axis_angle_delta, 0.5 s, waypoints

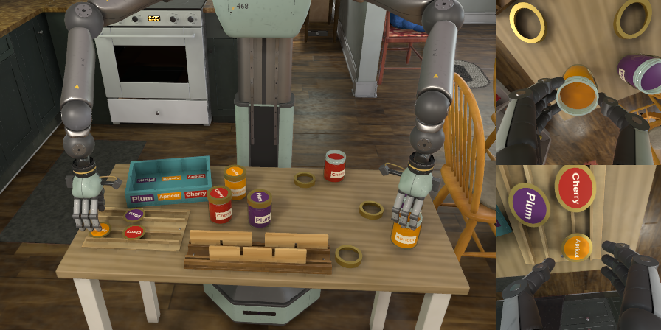R 567 -445 873, 5 0 -100, 100 3 5, 74, tips 0 -47 145, 23 44 146, 0 45 147, -23 44 146. L 569 415 924, -1 0 -100, -86 51 0, 57, tips 0 36 144, 23 -29 146, 0 -38 147, -23 -32 146. Base. Camera 1536 79 1703, -83 -8 -55, -8 100 -2

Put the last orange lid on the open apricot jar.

right position: -0.1 0.3 -3.5; rotation: -0.01 0.15 -0.99 0.8; gripper: 7.3; thumb: 0.0 0.0 0.0; index: 0.0 0.0 0.0; middle: 0.0 0.0 0.0; ring: 0.0 0.0 0.0
left position: -3.5 -3.7 0.2; rotation: -0.01 0.04 -1.00 5.2; gripper: 4.2; thumb: 0.0 -3.6 -1.3; index: 0.0 1.7 -0.4; middle: 0.0 2.5 -0.5; ring: 0.0 1.9 -0.4
base: 0.0 0.0 0.0
